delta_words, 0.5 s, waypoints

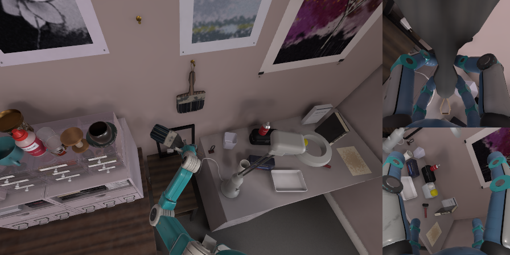R 818 603 -37, -50 29 82, 79 -23 56, 126, tips 0 -73 123, 72 0 123, 0 72 123, -72 0 123. L 17 979 499, -8 67 74, -31 -72 62, 32, tips 0 22 122, 23 0 122, 0 -24 121, -21 0 121. Camera 1362, 4 84 54, 100 -4 0

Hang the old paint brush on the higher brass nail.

R right 0 L right 19 up 109 away 49 tipaway 13 ccw 21 tipright 24 close 15t500469479i457500466m500541467r541500466
